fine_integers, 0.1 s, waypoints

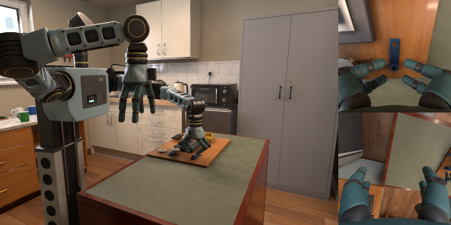R 481 -339 1144, 0 0 -100, 0 100 0, 112, tips 19 -66 131, 19 66 131, -19 66 131, -19 -66 131. L 579 38 890, 0 0 -100, 96 -28 0, 30, tips 19 23 109, 19 -23 109, -19 -22 109, -19 23 109. Base. Camera 730 -905 1253, -27 95 -18, 96 27 -1
48127,-33886,114414,-2,-31401,-30,11170,1858,-6586,13115,1857,6570,13121,-1857,6570,13121,-1857,-6570,13121,57943,3767,89046,-25143,-18796,50,2958,1857,2304,10926,1857,-2274,10921,-1857,-2246,10893,-1857,2269,10890,0,0,0

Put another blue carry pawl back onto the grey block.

48077,-33831,114453,-1,-31411,-14,11170,1858,-6583,13116,1857,6567,13122,-1857,6567,13122,-1857,-6567,13122,57784,3824,88389,-25072,-18915,46,3009,1857,2326,10920,1857,-2329,10911,-1857,-2301,10883,-1857,2324,10879,19,-22,-1
